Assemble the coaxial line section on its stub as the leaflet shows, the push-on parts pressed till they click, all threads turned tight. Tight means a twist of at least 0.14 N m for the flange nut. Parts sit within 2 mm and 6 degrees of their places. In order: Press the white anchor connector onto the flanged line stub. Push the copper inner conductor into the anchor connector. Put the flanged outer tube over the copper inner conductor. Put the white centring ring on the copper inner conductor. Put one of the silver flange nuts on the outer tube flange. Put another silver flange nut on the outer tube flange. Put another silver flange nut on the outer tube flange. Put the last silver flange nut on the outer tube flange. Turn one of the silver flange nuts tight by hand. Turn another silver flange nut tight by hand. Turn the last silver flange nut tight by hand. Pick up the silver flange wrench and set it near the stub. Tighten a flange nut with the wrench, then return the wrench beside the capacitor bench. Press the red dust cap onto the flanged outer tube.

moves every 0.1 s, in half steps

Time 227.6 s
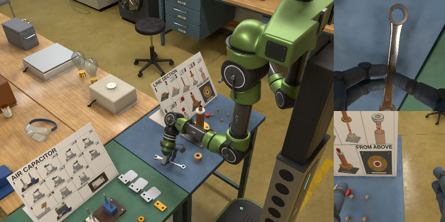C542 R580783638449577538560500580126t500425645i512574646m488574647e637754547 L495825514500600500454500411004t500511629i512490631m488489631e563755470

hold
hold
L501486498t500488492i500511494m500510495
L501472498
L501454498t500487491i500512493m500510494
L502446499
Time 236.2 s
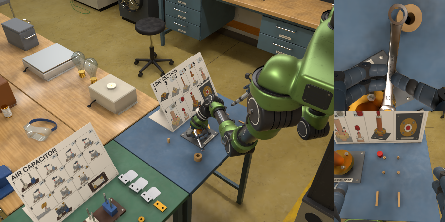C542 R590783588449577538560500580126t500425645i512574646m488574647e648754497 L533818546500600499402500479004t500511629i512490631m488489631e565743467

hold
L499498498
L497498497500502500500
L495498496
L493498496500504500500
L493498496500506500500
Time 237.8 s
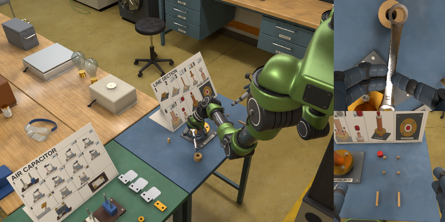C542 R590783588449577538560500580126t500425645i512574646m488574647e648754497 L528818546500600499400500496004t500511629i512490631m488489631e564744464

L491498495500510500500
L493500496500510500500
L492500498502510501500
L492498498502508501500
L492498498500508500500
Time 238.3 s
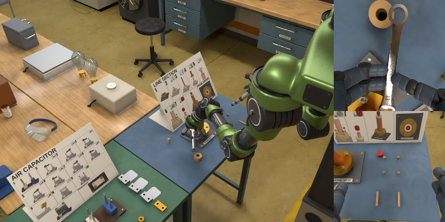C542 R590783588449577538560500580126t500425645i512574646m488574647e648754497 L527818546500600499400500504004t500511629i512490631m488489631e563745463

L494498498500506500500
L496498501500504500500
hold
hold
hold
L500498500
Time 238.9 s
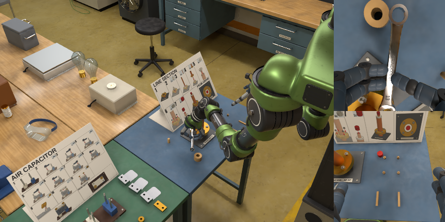C542 R590783588449577538560500580126t500425645i512574646m488574647e648754497 L526818546500600499400500508004t500511629i512490631m488489631e563745463

L501498504
L500498506500498500500
L500498506
hold
hold
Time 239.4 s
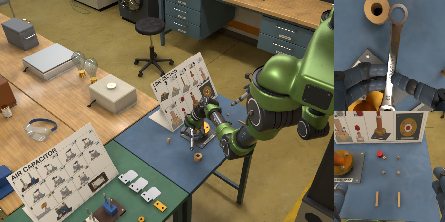C542 R590783588449577538560500580126t500425645i512574646m488574647e648754497 L526818548500600499400500507004t500511629i512490631m488489631e563744465

L499498498500502500500
L494498498500508500500
L492498498500510500500
L492498498500512500500
L492498498500512500500
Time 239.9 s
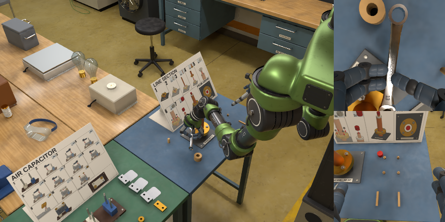C542 R590783588449577538560500580126t500425645i512574646m488574647e648754497 L525818548500600499401500512004t500511629i512490631m488489631e563744464

L490498497500514500500
L490498497502514501500
L490498497502512501500
L492498498500512500500
L492498498500512500500
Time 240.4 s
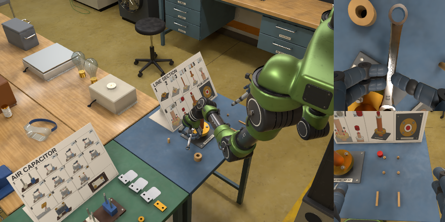C542 R591783588449577538560500580126t500425645i512574646m488574647e648754497 L523818548499600499403500522004t500511629i512490631m488489631e562745463

L492498498500512500500
L490498497500512500500
L490498499500514500500
L490498499500514500500
L492498500502512501500
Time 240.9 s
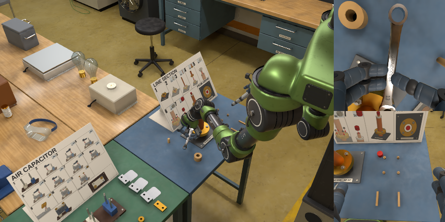C542 R591783588449577538560500580126t500425645i512574646m488574647e648754497 L521818549499600499405500532004t500511629i512490631m488489631e561745462

L492498498502512501500
L492498498500512500500
L490498499500514500500
L490498499500514500500
L492498500500512500500
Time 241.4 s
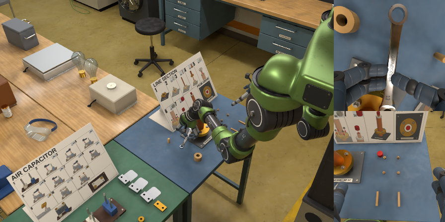C542 R590783588449577538560500580126t500425645i512574646m488574647e648754497 L519818549499600499409500542004t500511629i512490631m488489631e561745461

L492498500500512500500
L492498500500512500500
L492498500502514501500
L492498500502514501500
L492498500500512500500
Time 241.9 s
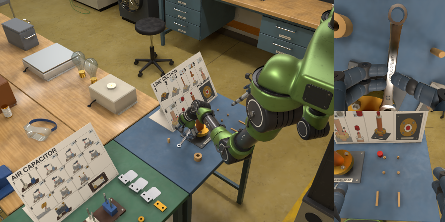C542 R590783588449577538560500580126t500425645i512574646m488574647e648754497 L518818550499600499414499551004t500511629i512490631m488489631e560745461

L492498500500512500500
L492498500500512500500
L492498500500514500500
L489498501500514500500
L491498502500514500500
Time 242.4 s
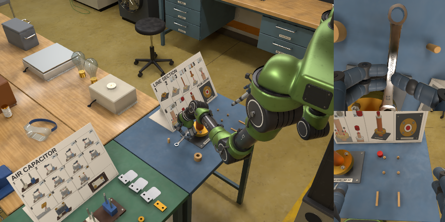C542 R591783588449577538560500580126t500425645i512574646m488574647e648754497 L516818551499600499419500559004t500511629i512490631m488489631e559745461

L491498502500514500500
L492498500500512500500
L491498502502512501500
L491498502502514501500
L491498502500514500500
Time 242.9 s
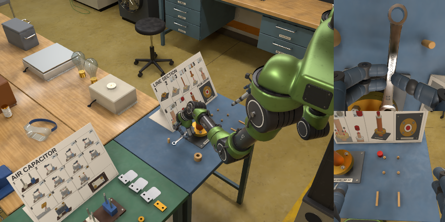C542 R591783588449577538560500580126t500425645i512574646m488574647e648754497 L514818552499600499425499567004t500511629i512490631m488489631e558745461

L491498502500514500500
L491498502500512500500
L491498502500512500500
L491498502500514500500
L491498502500514500500
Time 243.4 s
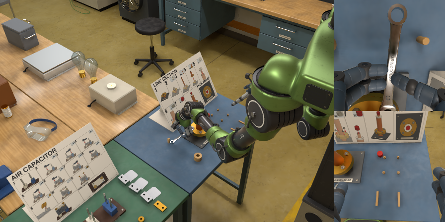C542 R591783588449577538560500580126t500425645i512574646m488574647e648754497 L513818553499600499432500574004t500511629i512490631m488489631e557744462

L491498502500514500500
L491498502500512500500
hold
hold
hold
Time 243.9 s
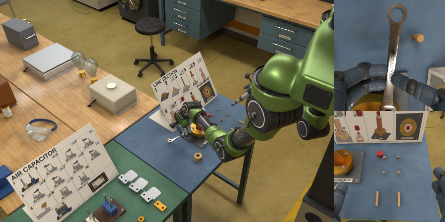C542 R591783588449577538560500580126t500425645i512574646m488574647e648754497 L512818554499600499438500578004t500511629i512490631m488489631e556744462

L497498495500498500500
L500498494500496500500
L500498494500494500500
L500498492500494500500
L496498486
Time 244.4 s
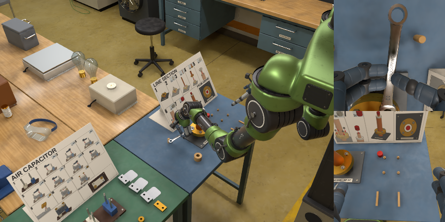C542 R590783588449577538560500580126t500425645i512574646m488574647e648754497 L512818554499600499435500576004t500511629i512490631m488489631e556744462

L491498481
L488498478500498500500
L490496478
L491488483
L492480485
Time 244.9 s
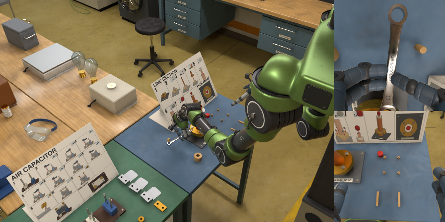C542 R590783588449577538560500580126t500425645i512574646m488574647e648754497 L510817549499600499434500575004t500511629i512490631m488489631e556745459

L491472487
L499468483498496499500
L523468473494482498500
L553472464489466497500
L584482457487446496500
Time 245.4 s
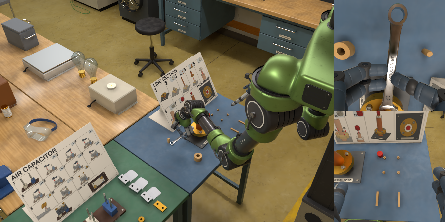C542 R590783588449577538560500580126t500425645i512574646m488574647e648754497 L515811544501600495425504566004t500511629i512490631m488489631e559747455

L601488457485432493500
L607494464488420490500
L606496476492416485500
L601502491498412485500
L595508504503412489500
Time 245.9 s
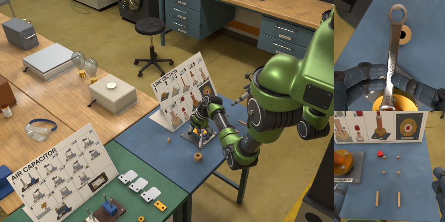C542 R590783588449577538560500580126t500425645i512574646m488574647e648754497 L538811539514599494401515509004t500511629i512490631m488489631e565748455

L586510512504412493500
L578506513502412499500
L566502510498412508500
L556498507492416514500
L543498505488424517500
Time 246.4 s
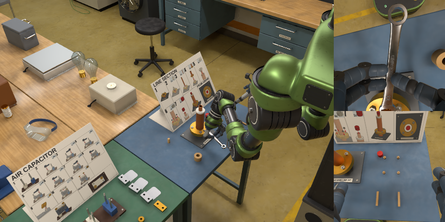C542 R590783588449577538560500580126t500425645i512574646m488574647e648754497 L554812542510599504417510445004t500511629i512490631m488489631e569745462

L530502505488436519500
L513512506491454516500
L502520507495474511500
L495526509497488503500
L493524508
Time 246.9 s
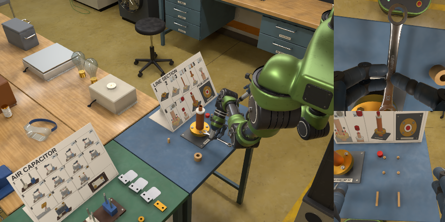C542 R590783588449577538560500580126t500425645i512574646m488574647e648754497 L556816544500600499435500424004t500511629i512490631m488489631e571740473

L494516505
hold
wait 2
L501498496
L501500496
hold
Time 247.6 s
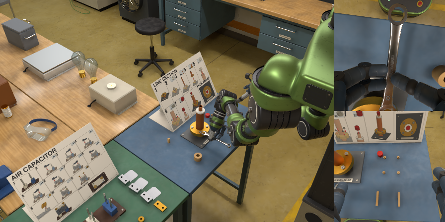C542 R590783588449577538560500580126t500425645i512574646m488574647e648754497 L555818544501600499435500424004t500511629i512490631m488489631e570738475

L498500499
L496498501
L494498500
L496498499
hold
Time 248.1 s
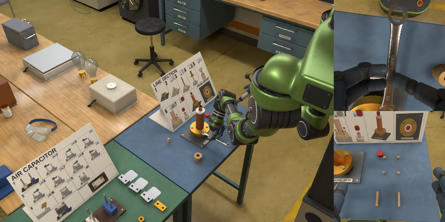C542 R590783588449577538560500580126t500425645i512574646m488574647e648754497 L555818545501600499435500424004t500511629i512490631m488489631e570738476

L499498496502502501500
L497498495
L496498493500504500500
L494498492
L494498492500506500500
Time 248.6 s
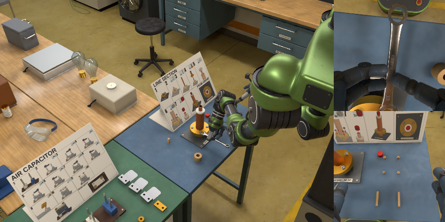C542 R590783588449577538560500580126t500425645i512574646m488574647e648754497 L554818544501600499433500426004t500511629i512490631m488489631e570738474

L494498492500508500500
L495498490500510500500
L495498490500510500500
L495498490500510500500
L494498492500510500500i500516489
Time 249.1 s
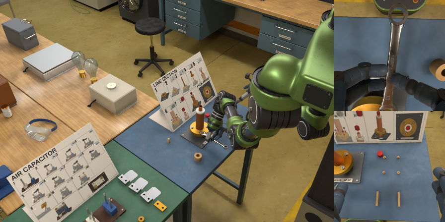C542 R590783588449577538560500580126t500425645i512574646m488574647e648754497 L553818543501600499427500431004t500511629i512490631m488489631e570740472

L494498492502510501500
L494498492502510501500
L494498492500508500500
L494498492500508500500
L494498492500510500500
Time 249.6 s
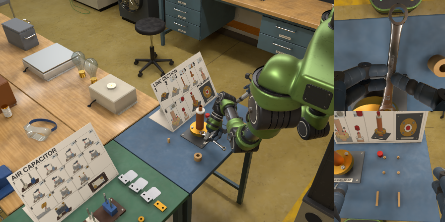C542 R590783588449577538560500580126t500425645i512574646m488574647e648754497 L551818542501600499422500437004t500511629i512490631m488489631e570742469

L494498492499510502500
L494498492499510502500
L494498492500510500500
L494500492500510500500
L494498492500510500500
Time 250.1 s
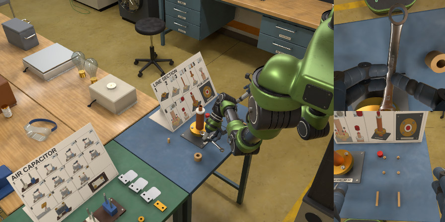C542 R590783588449577538560500580126t500425645i512574646m488574647e648754497 L550818541500600499417499444004t500511629i512490631m488489631e570743467

L494498492502510501500
L494498492502510501500
L494498492500510500500
L494498494500508500500
L493498496500506500500
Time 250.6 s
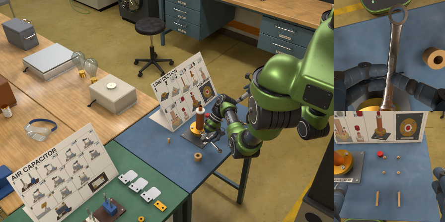C542 R590783588449577538560500580126t500425645i512574646m488574647e648754497 L549818540500600499413500451004t500511629i512490631m488489631e570744465

L494498498500504500500
hold
hold
hold
L498498499
L497498503
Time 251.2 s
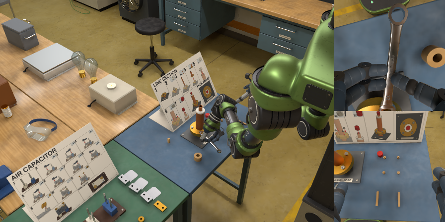C542 R590783588449577538560500580126t500425645i512574646m488574647e648754497 L548818540500600499412499452004t500511629i512490631m488489631e570744465

L496498505502498501500
L496498505
L498500501
hold
L497498497500504500500
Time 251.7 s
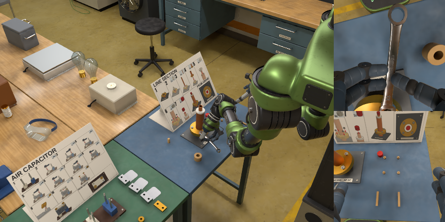C542 R590783588449577538560500580126t500425645i512574646m488574647e648754497 L547818541500600499413500451004t500511629i512490631m488489631e569744466

L495498494500508500500
L494498494500512500500
L494498492500512500500
L494498492500512500500
L494498494500514500500
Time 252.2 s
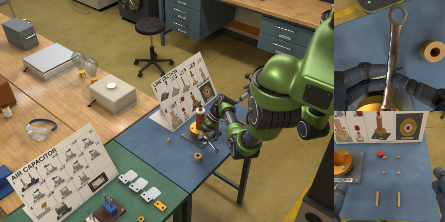C542 R590783588449577538560500580126t500425645i512574646m488574647e648754497 L546818540500600499409499458004t500511629i512490631m488489631e569745464

L494498494500514500500
L492498493500514500500
L494498494500512500500
L494498494500512500500
L494498494500512500500
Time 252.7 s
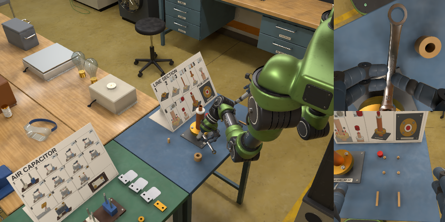C542 R590783588449577538560500580126t500425645i512574646m488574647e648754497 L544818540500600499405499467004t500511629i512490631m488489631e569746461

L492498493500514500500
L492498493502514501500
L492498493502514501500
L493500496500514500500
L493498496500512500500
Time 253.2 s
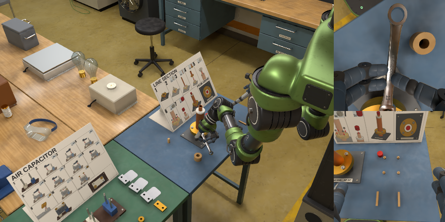C542 R590783588449577538560500580126t500425645i512574646m488574647e648754497 L542818539500600499403500478004t500511629i512490631m488489631e569747459

L493498496500512500500
L491498495502514501500
L491498495500514500500
L493498496500514500500
L493498496500512500500
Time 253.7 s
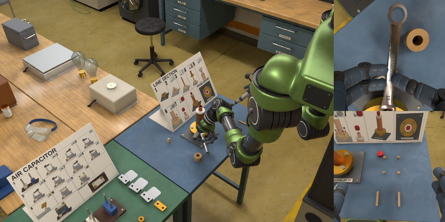C542 R590783588449577538560500580126t500425645i512574646m488574647e648754497 L540818538500600499401500487004t500511629i512490631m488489631e568748457

L493498496500514500500
L493498496502514501500
L493498496502514501500
L491498495500514500500
L491498495500514500500
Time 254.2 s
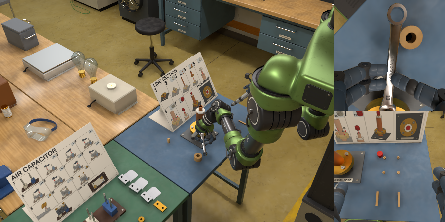C542 R590783588449577538560500580126t500425645i512574646m488574647e648754497 L539818538500600499400500498004t500511629i512490631m488490631e568749454

L493498496500514500500
L493498496500512500500
L492498498500512500500
L492498498500514500500
L492498498502514501500
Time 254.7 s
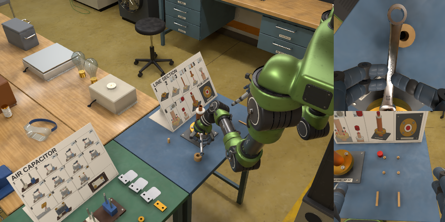C542 R590783588449577538560500580126t500425645i512574646m488574647e648754497 L537818538500600499400500507004t500511629i512490631m488490631e568749453

L492498498502514501500
L492498498500514500500
L492498498500514500500
L492498498500514500500
L490498497502514501500
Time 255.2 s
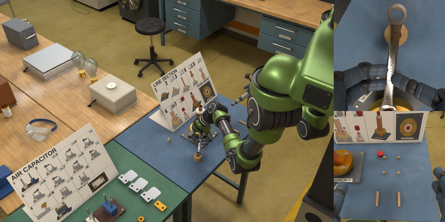C542 R590783588449577538560500580126t500425645i512574646m488574647e648754497 L535818538499600499402500517004t500511629i512490631m488490631e568750451

L492498498502514501500
L492498498500514500500
L492498498500514500500
L492498500500514500500
L492498498500514500500
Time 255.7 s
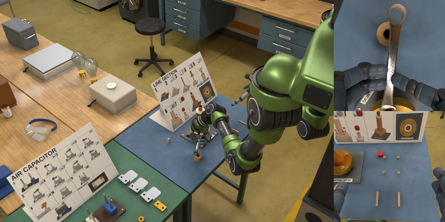C542 R590783588449577538560500580126t500425645i512574646m488574647e648754497 L533818538499600499404499527004t500511629i512490631m488490631e567750450

L492498498500512500500
L494498498502510501500
hold
hold
hold
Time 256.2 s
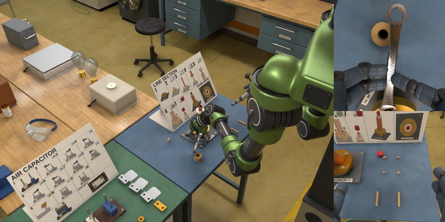C542 R590783588449577538560500580126t500425645i512574646m488574647e648754497 L532818539499600499405499533004t500511629i512490631m488490631e567750449

L501498496500498500500
L504498495500496500500
L506498495500494500500
L506498494500494500500
L505498489
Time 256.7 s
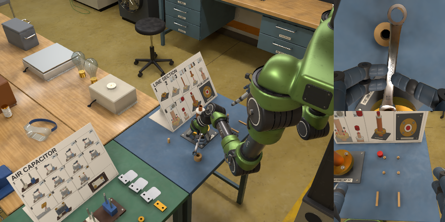C542 R590783588449577538560500580126t500425645i512574646m488574647e648754497 L532818538499600499404499528004t500511629i512490631m488490631e567750450

L504498480501498498500
L503498478
L501498475
L501490477
L499480481
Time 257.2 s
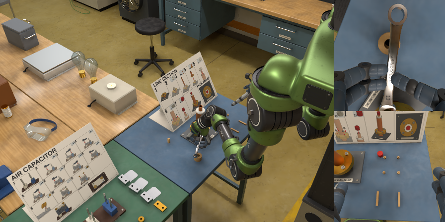C542 R590783588449577538560500580126t500425645i512574646m488574647e648754497 L533817534500600499404500528004t500511629i512490631m488489631e568751446

L501472482
L505470483500504500500
L518474489500512500500
L532482497498522499500
L547496510498532499500
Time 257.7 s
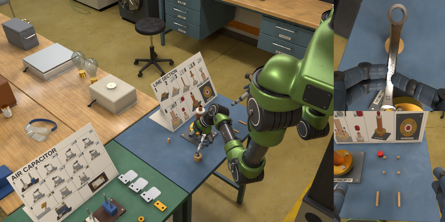C542 R590783588449577538560500580126t500425645i512574646m488574647e648754497 L536812532500600499407500536004t500511629i512490631m488489631e569752441

L556508521500538500500
L565516528500540500500
L570518532501542498500
L571520534501542498500
L574522533501542498500
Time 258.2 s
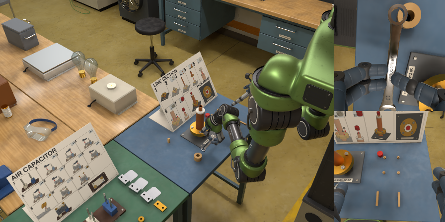C542 R590783588449577538560500580126t500425645i512574646m488574647e648754497 L551816539500600498423501564004t500511629i512490631m488489631e571752442

L572524532502542499500
L568524529502542499500
L561524525502540499500
L554526523502536499500
L539532516502528499500
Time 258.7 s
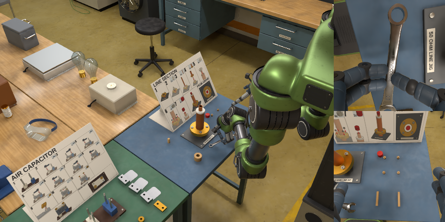C542 R590783588449577538560500580126t500425645i512574646m488574647e648754497 L566822546499600499447500585004t500511629i512490631m488489631e573751446

L524536509502518501500
L512526502t500485489i500516488m500511494
L504512499
hold
hold
hold
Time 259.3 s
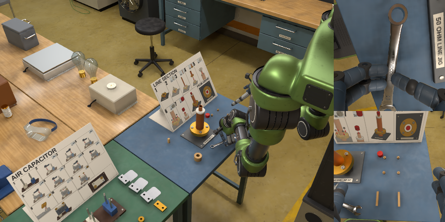C542 R590783588449577538560500580126t500425645i512574646m488574647e648754497 L568827547499600500451500587004t500511629i512490631m488490631e574751447

L501508498501500498500
L501518498
L501524498
L501522498
L501520498
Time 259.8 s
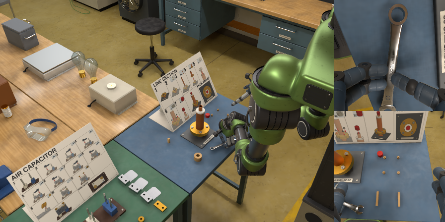C542 R590783588449577538560500580126t500425645i512574646m488574647e648754497 L568831547500600500451500587004t500511629i512490631m488490631e574751449

L501516498
hold
hold
hold
Lt500488492i500512492m500508496
Lt500496498i500505498m500503499
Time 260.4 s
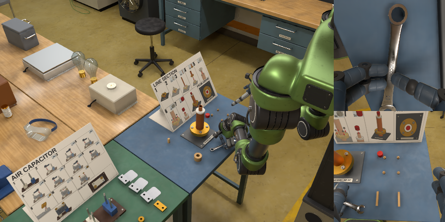C542 R590783588449577538560500580126t500425645i512574646m488574647e648754497 L568833547500600500451500587004t500511629i512490631m488490631e574750449

Lt500501500i500499500m500499500
Lt500502500i500498500m500498500
Lt500504500i500496500m500496500
Lt500508500i500492500m500492500
Lt500508500i500492499m500492499
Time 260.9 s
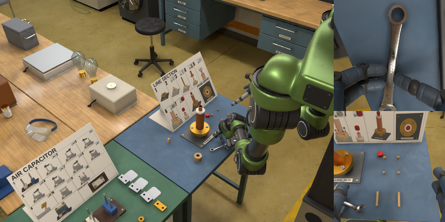C542 R590783588449577538560500580126t500425645i512574646m488574647e648754497 L568833547500600500451500587012t500515629i512486631m488486631e574750449

hold
Li500497500
hold
L501496498
L501484498
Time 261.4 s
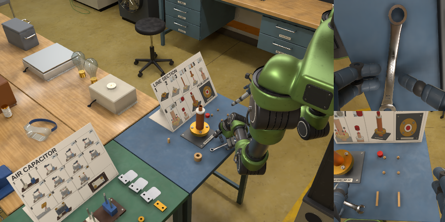C542 R590783588449577538560500580126t500425645i512574646m488574647e648754497 L568832547500600500451500587023t500521629i512480631m488480630e574750449

L501470498
L501462496
L501462496
L501472498
hold
